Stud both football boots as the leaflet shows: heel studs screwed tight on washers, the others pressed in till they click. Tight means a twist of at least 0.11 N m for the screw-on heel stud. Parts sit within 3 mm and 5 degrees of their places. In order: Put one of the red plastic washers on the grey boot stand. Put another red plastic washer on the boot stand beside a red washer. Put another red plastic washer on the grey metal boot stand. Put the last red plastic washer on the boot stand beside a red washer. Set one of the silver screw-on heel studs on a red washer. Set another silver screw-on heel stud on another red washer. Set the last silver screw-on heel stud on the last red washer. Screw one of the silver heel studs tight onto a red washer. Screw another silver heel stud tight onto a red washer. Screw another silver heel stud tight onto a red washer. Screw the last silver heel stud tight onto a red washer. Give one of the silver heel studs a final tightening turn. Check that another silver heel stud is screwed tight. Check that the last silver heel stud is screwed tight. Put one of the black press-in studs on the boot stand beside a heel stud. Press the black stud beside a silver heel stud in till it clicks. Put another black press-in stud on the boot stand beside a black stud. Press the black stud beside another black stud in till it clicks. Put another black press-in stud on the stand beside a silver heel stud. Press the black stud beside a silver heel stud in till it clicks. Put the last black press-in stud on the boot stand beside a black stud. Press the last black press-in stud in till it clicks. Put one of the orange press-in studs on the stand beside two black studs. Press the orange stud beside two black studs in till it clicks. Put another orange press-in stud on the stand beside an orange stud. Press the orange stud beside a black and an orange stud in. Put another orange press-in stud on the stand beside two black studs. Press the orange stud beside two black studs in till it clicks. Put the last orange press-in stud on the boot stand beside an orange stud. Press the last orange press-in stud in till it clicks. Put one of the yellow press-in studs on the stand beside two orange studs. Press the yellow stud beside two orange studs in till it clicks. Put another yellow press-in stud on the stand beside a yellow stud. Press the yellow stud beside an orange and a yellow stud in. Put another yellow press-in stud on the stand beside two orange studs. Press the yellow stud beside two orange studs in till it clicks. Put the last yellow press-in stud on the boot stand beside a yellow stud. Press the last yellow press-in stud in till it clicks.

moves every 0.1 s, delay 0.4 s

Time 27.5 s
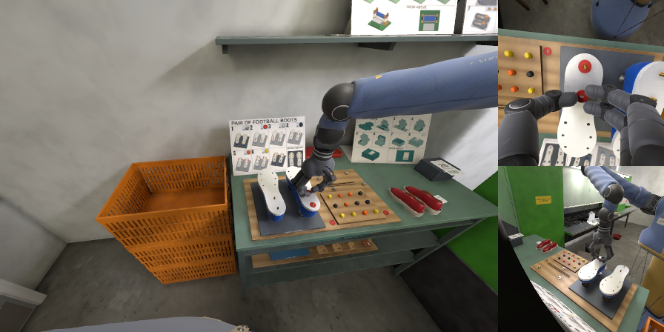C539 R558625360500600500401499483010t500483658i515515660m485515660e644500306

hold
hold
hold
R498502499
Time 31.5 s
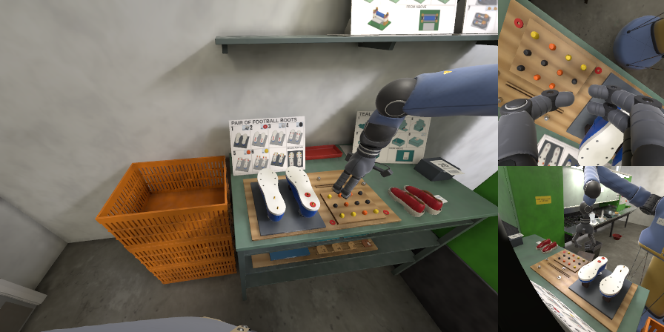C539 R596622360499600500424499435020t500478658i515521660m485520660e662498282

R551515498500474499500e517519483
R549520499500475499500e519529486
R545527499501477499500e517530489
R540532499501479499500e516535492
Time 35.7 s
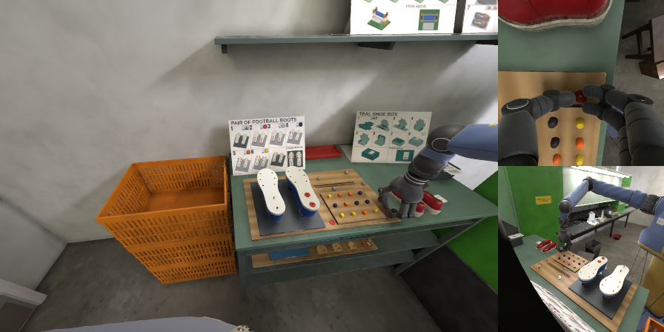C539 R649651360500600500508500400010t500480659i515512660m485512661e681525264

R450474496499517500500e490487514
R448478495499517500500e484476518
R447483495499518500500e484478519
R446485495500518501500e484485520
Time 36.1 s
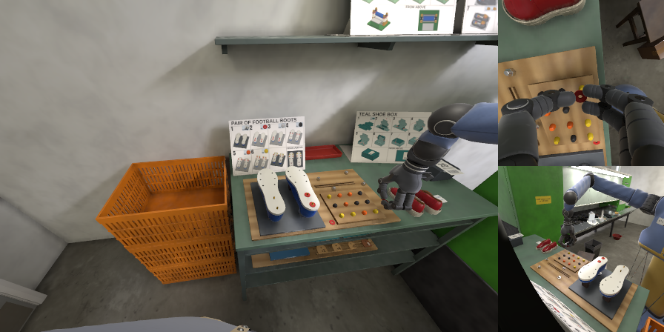C539 R636636359500600501488501401010t500480659i515512660m485512661e680518264

R445488494500519501500
R445489494499519501500
R445491494499519501500e482493526
R445492495500519501500e473479526
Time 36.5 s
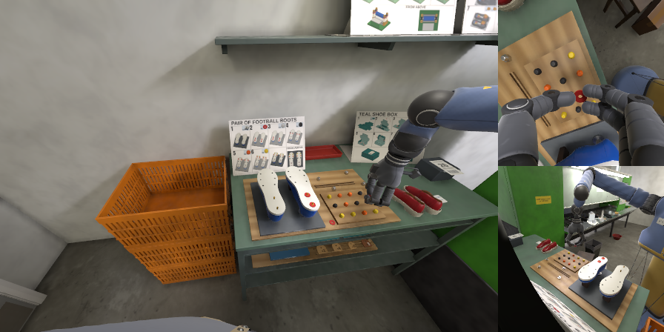C539 R615627356501600500463501407010t500480659i515512660m485512661e674509270

R444493495500519501500e472479526
R444493494500519501500e474491528
R445495494500519501500e476498529
R445497494500519501500e474500531
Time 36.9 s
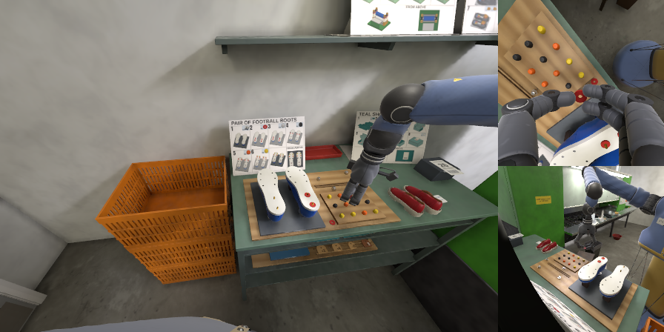C539 R592624354501600500438500422010t500480659i515512660m485512661e666505281

R444497495500518501500e472500531
R444498494499517501500e470501531
R445498494499517501500
R446498495500516500500
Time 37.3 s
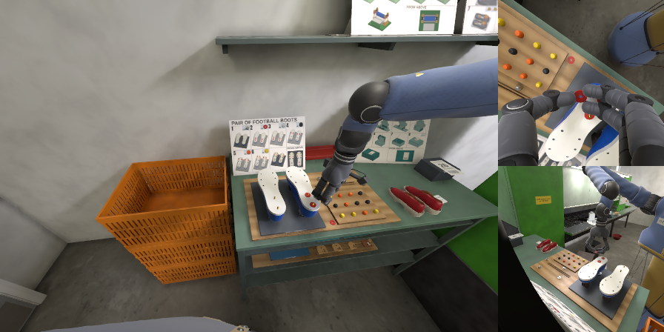C539 R569621352501600500418501442010t500480659i515512660m485512661e654498293

R449499495500514500500
R455500495500511501500e471502523
R464500496500509501500
R472501496500506501500
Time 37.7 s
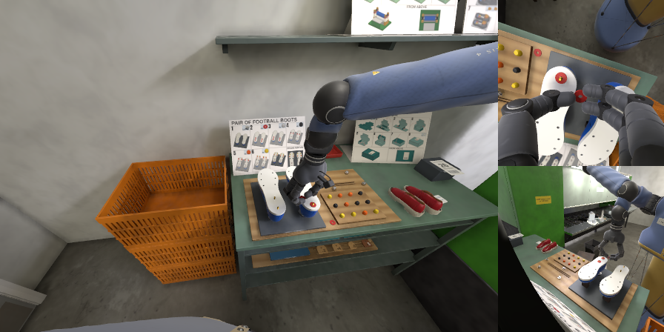C539 R546621349500600500406500465010t500480659i515512660m485512661e640496307

R482503498500503501500
R492504499
R497503499500501500500
hold
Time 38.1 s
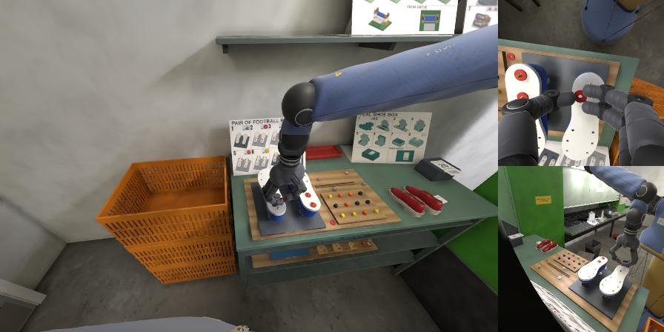C539 R528621347501600500402501481010t500480659i515512660m485512661e626496318

hold
hold
hold
hold
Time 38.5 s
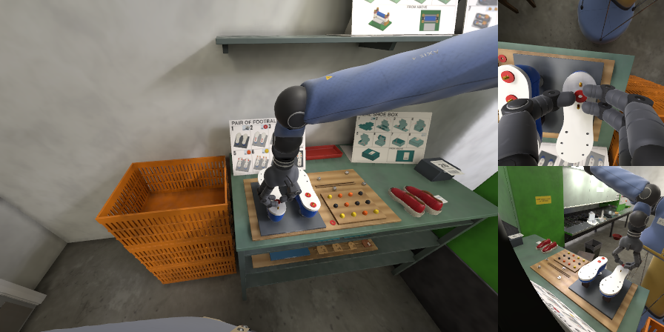C539 R525623347500600500401500483010t500480659i515512660m485512661e623498321

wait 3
R500501494
R502503488
R501504489
R500503494
R499503497
R499502499
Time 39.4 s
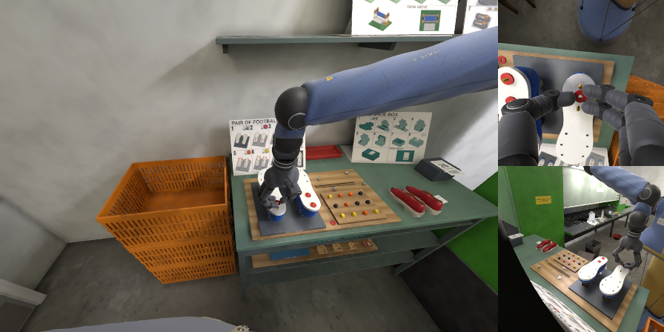C539 R526624345500600500401500483010t500480659i515512660m485512661e623498321

R499503500
R499503500
R498502499
hold
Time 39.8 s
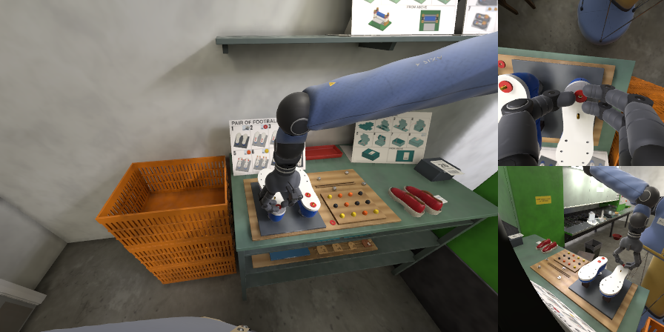C539 R526625343500600500401500483010t500480659i515512660m485512661e624500321

hold
hold
R499502500
R499504500
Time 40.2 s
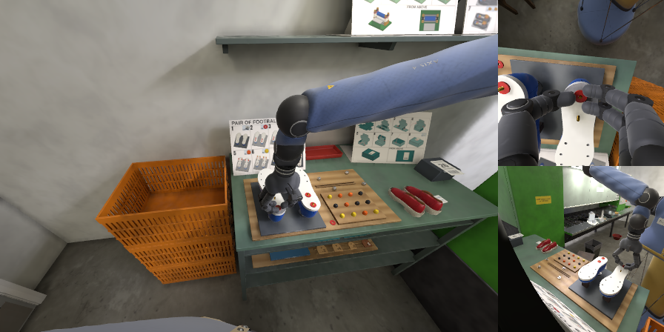C539 R526627343500600500401500483010t500480659i515512660m485512661e624501321

R499504499
R499503499
hold
hold
Rm500497498
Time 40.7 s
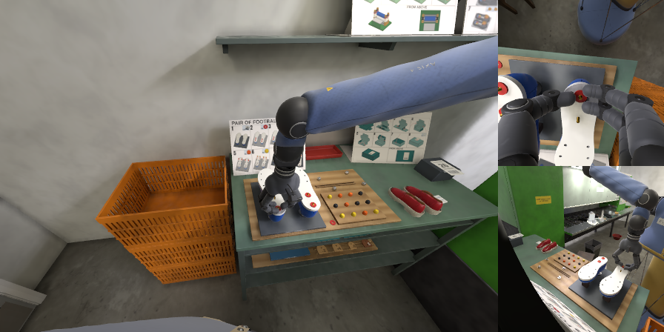C539 R526628343500600500401500483010t500480659i515512660m485512661e624502322

R498498499t500503499i500500499m500499499
Rt500500499i500505499m500504499
R499498499t500498500i500508500m500508500
R499496499i500508501m500508500
R499493500t500498500e503494496
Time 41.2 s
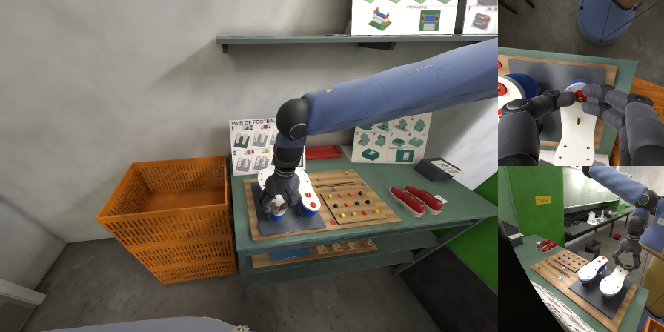C539 R526628343500600500401500483010t500480659i515512660m485512660e624502322

R498488500i500502500m500502500
R498485500
R499489499
R499496499
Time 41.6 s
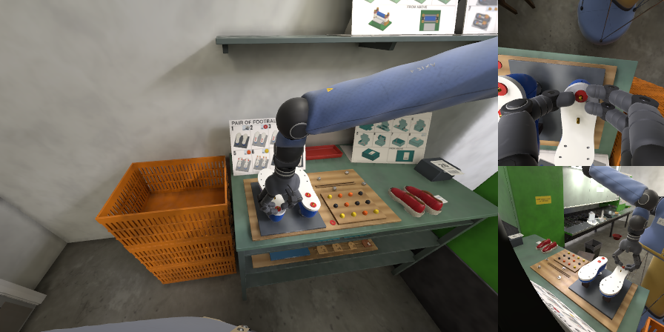C539 R526628343500600500401500483017t500479659i515518660m485518660e624502322

hold
hold
hold
hold
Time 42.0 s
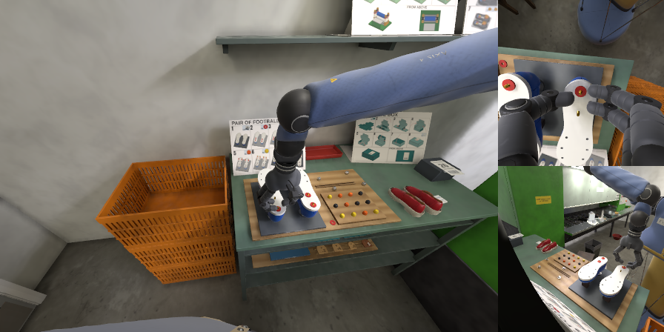C539 R526623343500600500401500483020t500478658i515520660m485521660e624498320

hold
R499500499
hold
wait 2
R502496500500501500500
